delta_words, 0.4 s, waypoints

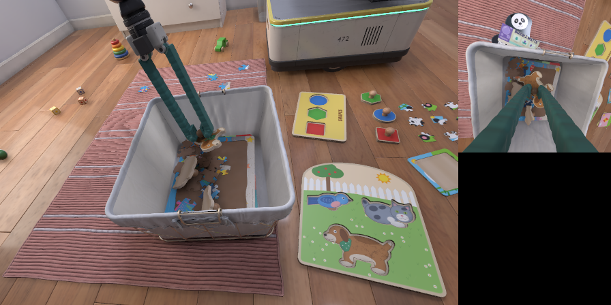R -158 456 494, 23 95 -19, 97 -24 -1, 24. Camera 634, -10 75 65, 99 13 0

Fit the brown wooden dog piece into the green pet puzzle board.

R right 87 up 113 near 65 tipaway 12 cw 25 tipleft 5 close 23
